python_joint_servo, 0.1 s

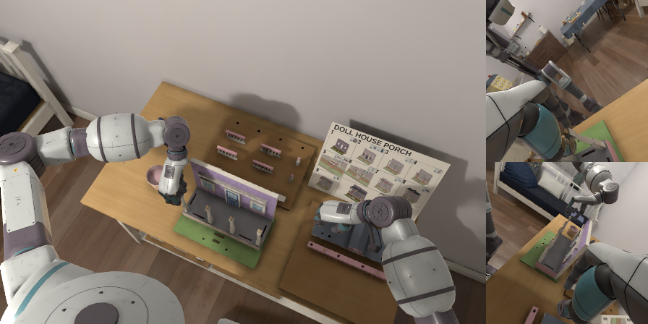R joints 51 75 -44 113 109 -70 -56, 514 -341 264, 0 0 -100, 11 99 0, 11, tips 22 36 153, 23 80 155, 9 55 93. L joints 84 49 -87 109 116 -94 -124, 475 156 208, -2 -22 -97, 100 0 -2, 10, tips 21 -36 153, 24 -80 155, 9 -54 92. Torso joints 554. Base. Camera 79 -208 1441, 42 15 -89, 32 -95 0
right.servo_j([0.894, 1.315, -0.767, 1.974, 1.901, -1.215, -0.970])
right.gripper.move(0.011)
right.move_thumb(0.022, 0.036, 0.153)
right.move_index(0.023, 0.080, 0.155)
right.move_middle(0.009, 0.055, 0.093)
left.servo_j([1.473, 0.854, -1.519, 1.899, 2.022, -1.649, -2.166])
left.gripper.move(0.010)
left.move_thumb(0.021, -0.036, 0.153)
left.move_index(0.024, -0.080, 0.155)
left.move_middle(0.009, -0.054, 0.092)
torso.move(0.554)
base.move(0.000, 0.000, 0.000)

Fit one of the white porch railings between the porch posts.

right.move_thumb(0.022, 0.035, 0.153)
left.servo_j([1.493, 0.858, -1.510, 1.909, 2.042, -1.663, -2.152])
left.move_thumb(0.022, -0.036, 0.153)
left.move_index(0.023, -0.080, 0.155)
